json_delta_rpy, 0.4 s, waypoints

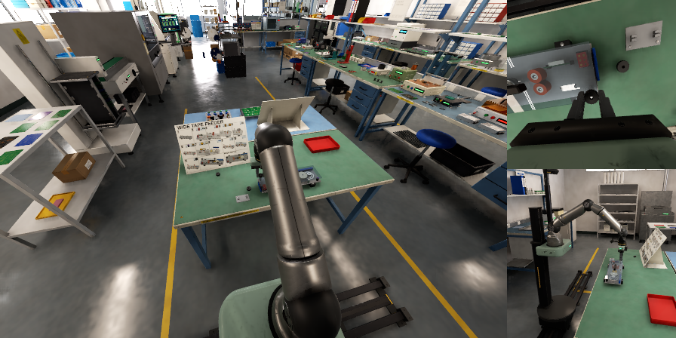R 659 -53 871, 0 0 -100, 6 100 0, 25. Base. Camera 12 132 1566, 70 -16 -70, -22 -98 0

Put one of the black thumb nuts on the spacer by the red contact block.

{"arm": {"position": {"x": 0.0, "y": 0.0, "z": -2.0}, "rotation": {"roll": 0.0, "pitch": 0.0, "yaw": 3.9}, "grip": 0.36}, "base": {"forward": 0.0, "left": -0.1, "turn_left": 0.0}}
